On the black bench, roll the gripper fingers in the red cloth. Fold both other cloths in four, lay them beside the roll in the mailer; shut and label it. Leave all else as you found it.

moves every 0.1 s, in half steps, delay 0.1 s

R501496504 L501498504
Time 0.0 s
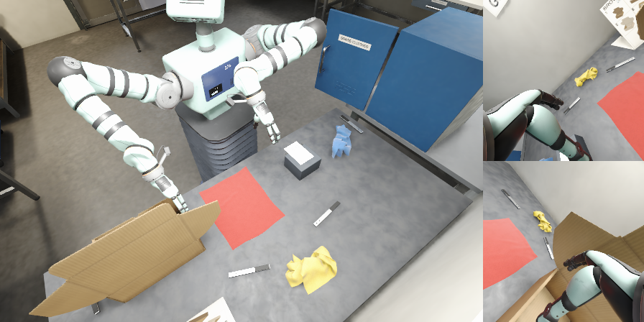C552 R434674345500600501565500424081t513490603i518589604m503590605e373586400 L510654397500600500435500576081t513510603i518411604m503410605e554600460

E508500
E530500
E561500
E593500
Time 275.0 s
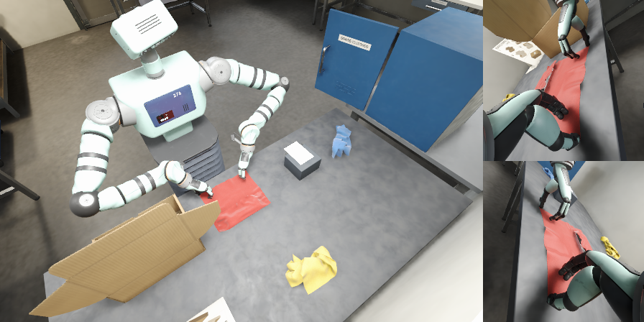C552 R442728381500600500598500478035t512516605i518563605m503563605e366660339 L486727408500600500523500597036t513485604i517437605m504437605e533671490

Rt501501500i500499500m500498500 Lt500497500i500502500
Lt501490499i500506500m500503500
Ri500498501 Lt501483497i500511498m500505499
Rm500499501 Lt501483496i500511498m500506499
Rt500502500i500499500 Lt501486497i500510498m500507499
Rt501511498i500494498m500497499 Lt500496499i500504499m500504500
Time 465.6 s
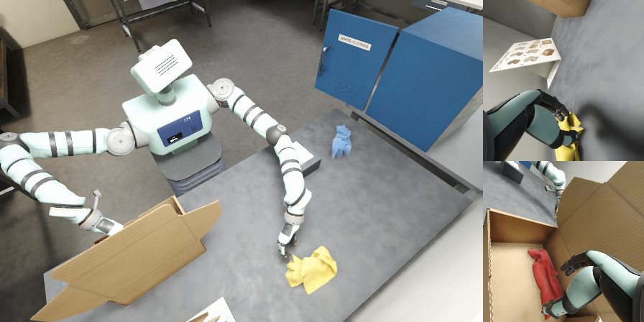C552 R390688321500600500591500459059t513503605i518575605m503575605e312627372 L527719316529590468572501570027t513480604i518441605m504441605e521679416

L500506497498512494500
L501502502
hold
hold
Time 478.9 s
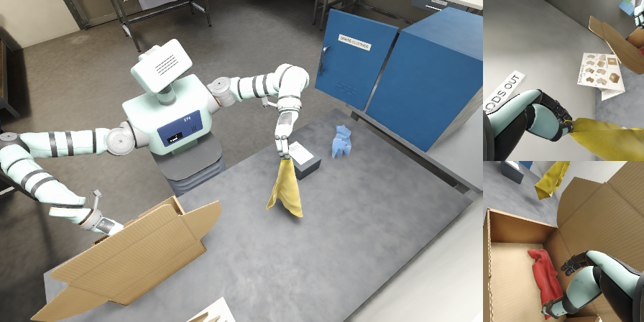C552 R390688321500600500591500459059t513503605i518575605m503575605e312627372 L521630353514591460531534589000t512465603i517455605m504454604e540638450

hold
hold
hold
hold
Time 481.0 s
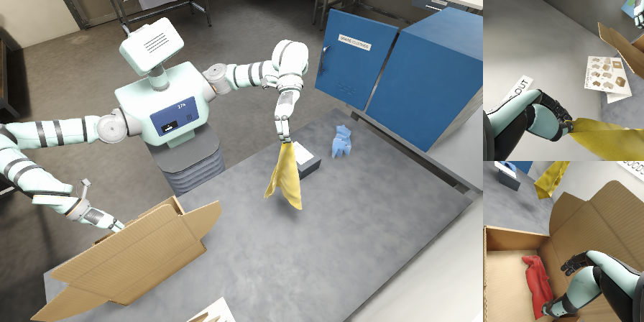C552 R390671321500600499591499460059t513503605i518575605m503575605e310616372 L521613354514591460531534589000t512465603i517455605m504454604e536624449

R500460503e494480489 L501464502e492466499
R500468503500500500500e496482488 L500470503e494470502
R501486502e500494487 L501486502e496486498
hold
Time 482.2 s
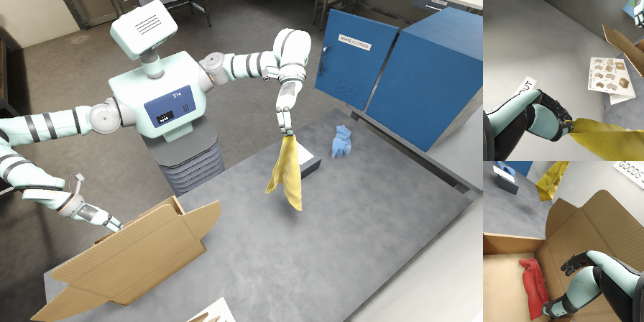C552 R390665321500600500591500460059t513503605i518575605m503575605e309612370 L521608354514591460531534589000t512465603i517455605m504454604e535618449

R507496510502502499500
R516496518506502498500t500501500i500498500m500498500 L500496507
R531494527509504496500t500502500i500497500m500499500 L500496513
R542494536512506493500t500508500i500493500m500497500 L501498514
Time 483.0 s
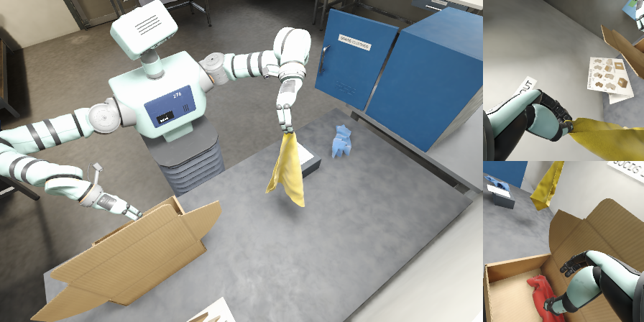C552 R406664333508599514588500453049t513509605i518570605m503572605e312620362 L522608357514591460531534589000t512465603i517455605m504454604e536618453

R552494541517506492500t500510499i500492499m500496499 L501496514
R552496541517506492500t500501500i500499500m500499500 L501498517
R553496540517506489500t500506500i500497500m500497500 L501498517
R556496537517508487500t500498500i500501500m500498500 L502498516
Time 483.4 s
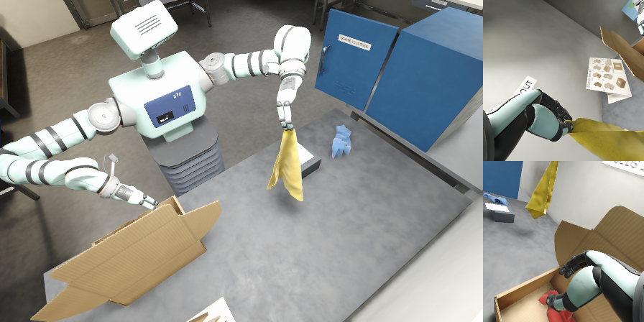C552 R417664342515595527586501449042t513513604i518566605m503570605e318628354 L522608360514591460531534589000t512465603i517455605m504454604e537618455

R557498535519508485500t500502500i500498500m500499500 L502498516
R557500532521508484500t500506499i500495500m500498500 L499498516
R558500529522508483500t500499500i500500501m500499500 L499496516
R558500529521508481500t500504500i500497500m500498500e536546475 L501496514
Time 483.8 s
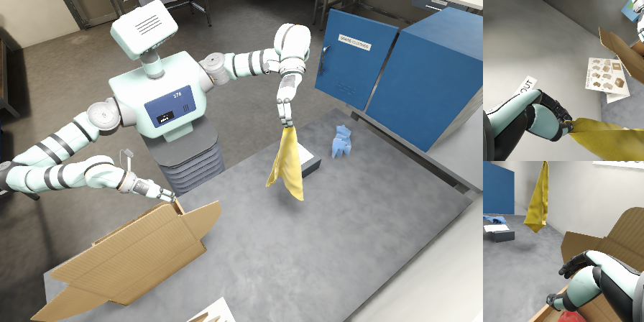C552 R431664349527587540583500444035t513517604i518563605m503567605e326635347 L522609363514591460531534589000t512465603i517455605m504454604e537618458

R558500529521508481500t500498500i500501500m500498500e540548477 L501498514
R558500529522506483500t500502500i500497500m500499500 L499498516
R558502529521508484500t500508499i500494499m500497500 L501498517
R558502529521508484500t500501500i500498500m500496500 L502498516
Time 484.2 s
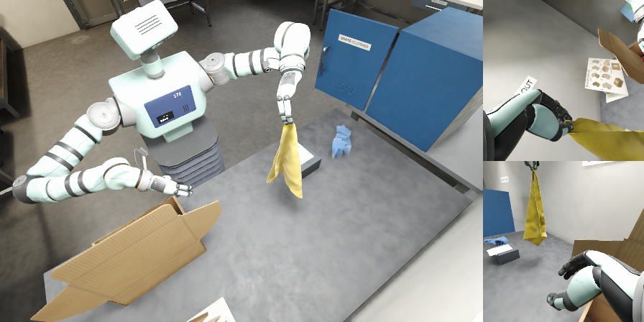C552 R443664355539577551580500440035t513517604i518562605m503566605e333643344 L523609365514591460531534589000t512465603i517455605m504454604e538619460

R558502529522508483500t500503500i500498500m500498500 L501498514
R557502525521508481500t500506499i500496499m500497499 L499496516
R553502520516506485500t500498500i500501500m500500501 L499496516
R547502515511506489500t500502500i500498500m500498500 L499498516
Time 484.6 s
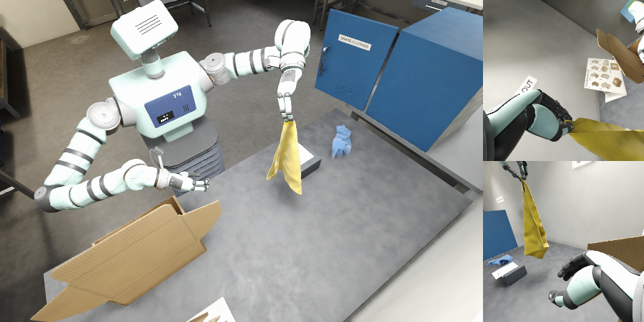C552 R456665361550563560576500435025t513522604i518557605m504562605e343652341 L523609368514591460531534589000t512465603i517455605m504454604e539619463

R543502513510504490500t500496501i500503501m500498501 L499498516
R541502511508504491500i500501501m500497500 L498498514
R540502510508504491500i500501500 L500498513
R540502510508504491500t500499500 L501498514
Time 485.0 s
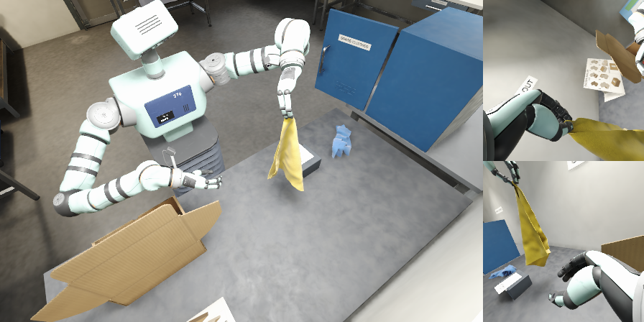C552 R468666363557553563574501433027t513520604i518559606m504560605e355662340 L524609371514591460531534589000t512465603i517455605m504454604e539619467

R542504508507504490500m500499500 L499496516
R540504507507504490500t500501500i500499500 L498496514
R540502507508504491500 L498498514
R542502508508504491500t500501500i500501500 L499498516
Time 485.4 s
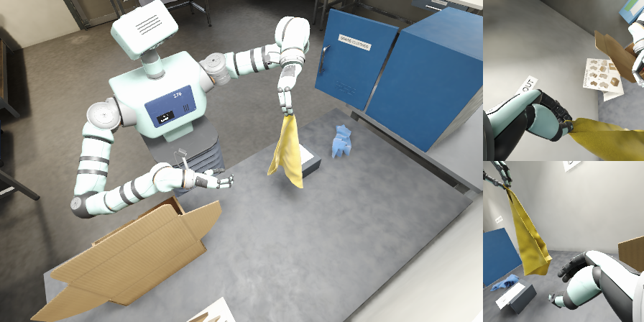C552 R478667365562545565572500431026t513520604i518559605m504559605e363668342 L524609374514591460531534589000t512465603i517455605m504454604e539619470

R542502508508504491500i500499500m500499500 L499498516
R540502510508504491500 L498498514
R540502510508504491500t500505499i500497499m500498499 L498496514
R540502507508504491500t500501500i500499500m500499500 L498496514
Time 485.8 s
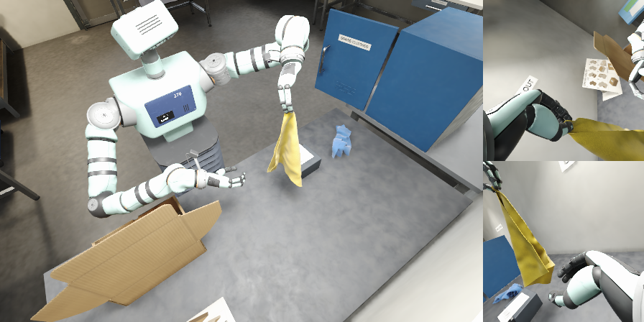C552 R488668367566537566571500429024t513521604i518558605m504558605e372675346 L524609377514591460531534589000t512465603i517455605m504454604e539619473

R540502507508504491500t500504500i500498500m500498500 L498498514
R542502508508504491500t500499500i500500501m500499500 L498498514
R539502508507504492500t500503500i500499500 L500498513
R536502508507502492500t500499500i500501500 L500498513
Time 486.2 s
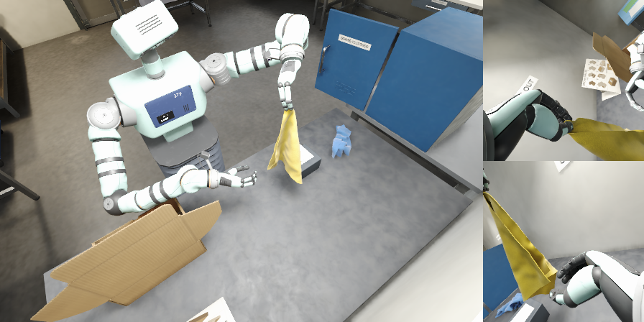C552 R497669368569528566569500428021t513523604i517557605m504556605e381679350 L525610380514591460531534589000t512465603i517455605m504454604e539619476

R525502506505502494500 L497496510
R514500505504502495500 L496496505
R504498502
hold
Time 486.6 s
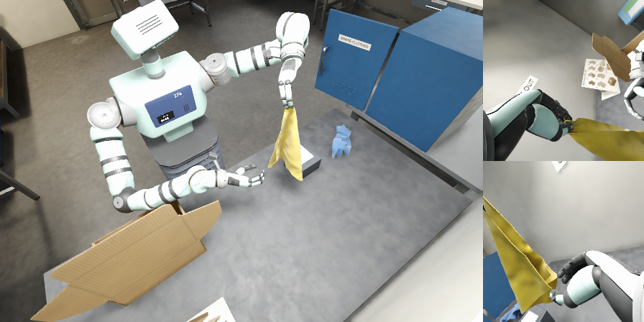C552 R502669369570524567569500427022t513522604i518557605m504556605e384681352 L525610381514591460531534589000t512465603i517455605m504454604e539619477

R497496500i500499500
hold
hold
hold
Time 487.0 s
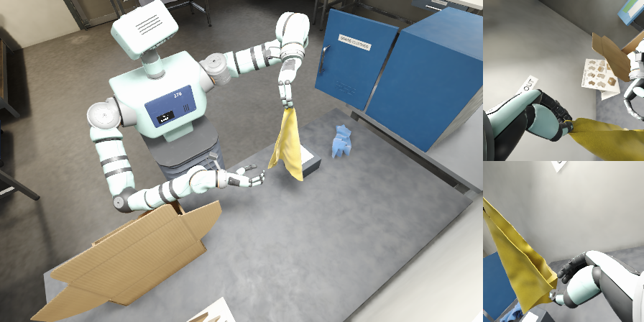C552 R502669369571524567569500427021t513522604i517556605m504556605e385681352 L525610381513591461531534589000t512465603i517455605m504454604e539619477

R494496499 L494496502
R492496499 L493496500
hold
hold
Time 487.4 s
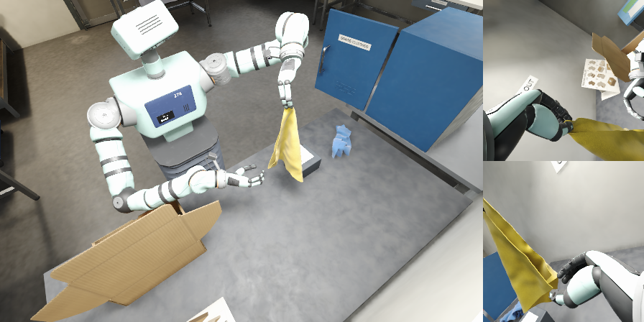C552 R501669369571524567569500427021t513522604i517556605m504556605e384681352 L525610381514591461531534589000t512465603i517455605m504454604e539619477

hold
hold
hold
hold
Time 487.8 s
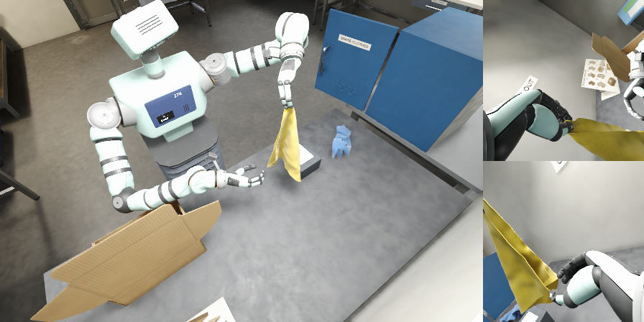C552 R502669369571524567569500427021t513522604i517556605m504556605e384681352 L525610381513591461531534589000t512465603i517455605m504454604e539619477

hold
hold
hold
hold
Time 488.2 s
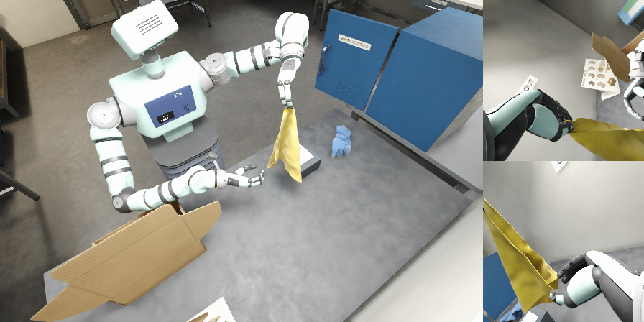C552 R501669369571524567569500427021t513522604i517556605m504556605e384681352 L525610381514591461531534589000t512465603i517455605m504454604e539619477

hold
hold
hold
hold
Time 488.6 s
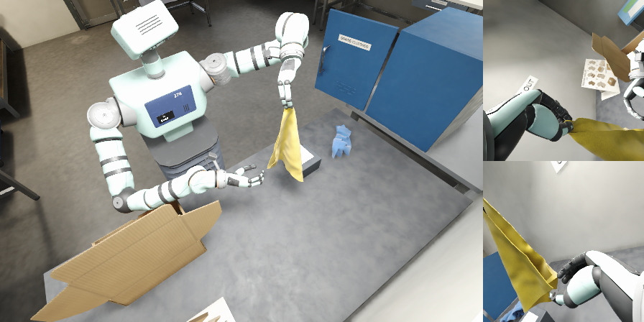C552 R502669369571524567569500427021t513522604i517556605m504556605e384681352 L525610381513591461531534589000t512465603i517455605m504454604e539619477

hold
hold
hold
hold
hold
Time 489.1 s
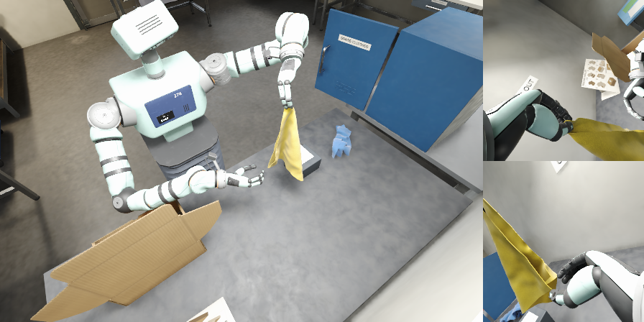C552 R502669369571524567569500427021t513522604i517556605m504556605e384681352 L525610381513591461531534589000t512465603i517455605m504454604e539619477

hold
hold
hold
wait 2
R500498503
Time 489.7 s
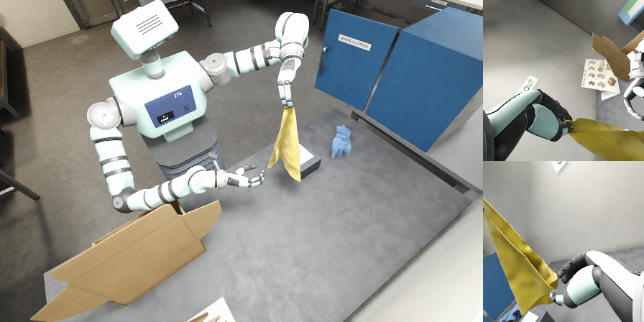C552 R502669369571524567569500427021t513522604i517556605m504556605e384681352 L525610381513591461531534589000t512465603i517455605m504454604e539619477

R504498505
R509500506t500504499i500497499m500499500
R513500507t500501500i500499500
R514500512t500504500i500497500
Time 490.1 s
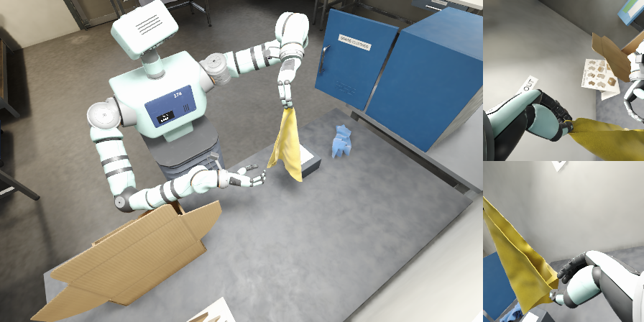C552 R504670369571524567569500427019t513524604i517555605m504556605e386682353 L525610381514591461531534589000t512465603i517455605m504454604e539619477

R516500511t500500501i500500501
R516500511t500504500i500498500m500498500
R514500512t500499500i500501500m500499500
R511502511
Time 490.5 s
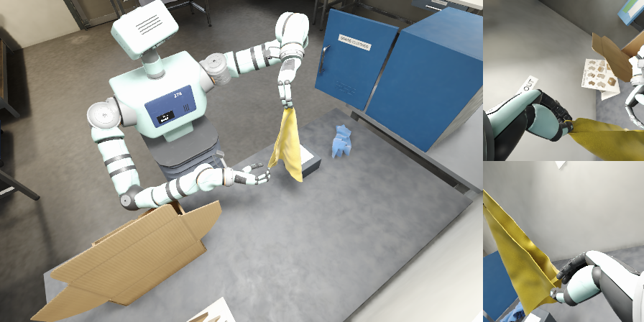C552 R508670372571524567569500427015t513526604i517554605m504554605e391682355 L525610381514591461531534589000t512465603i517455605m504454604e539619477

R510500513i500501500
R509500511
R509500511
R509502511
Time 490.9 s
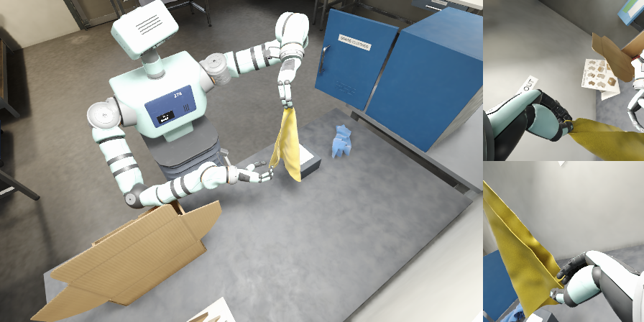C552 R511671374571524567569500427018t513524604i517555605m504554605e393683357 L525610381514591461531534589000t512465603i517455605m504454604e539619477

R509500511
R504498509
R502498506
hold
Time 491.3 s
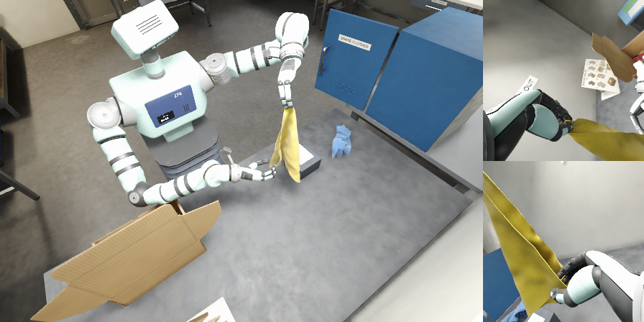C552 R513672376571524567569500427018t513524604i517555605m504554605e395684359 L525610381513591461531534589000t512465603i517455605m504454604e539619477

hold
hold
hold
hold
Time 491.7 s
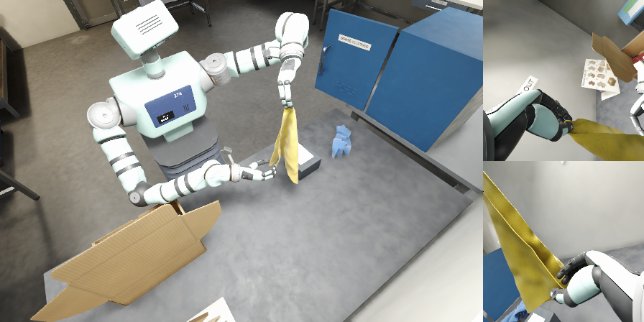C552 R513672376571524567569500427018t513524604i517555605m504554605e395684359 L525610381513591461531534589000t512465603i517455605m504454604e539619477

hold
hold
hold
hold
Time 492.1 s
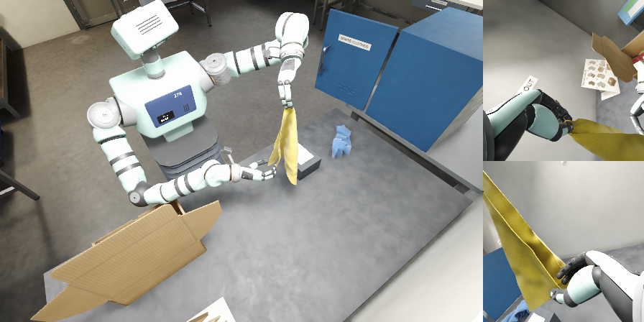C552 R513672376571524567569500427018t513524604i517555605m504554605e395684359 L525610381513591461531534589000t512465603i517455605m504454604e539619477

hold
hold
R501500504
R504502509t500502500i500498500m500498500
R504502512t500503500m500499500
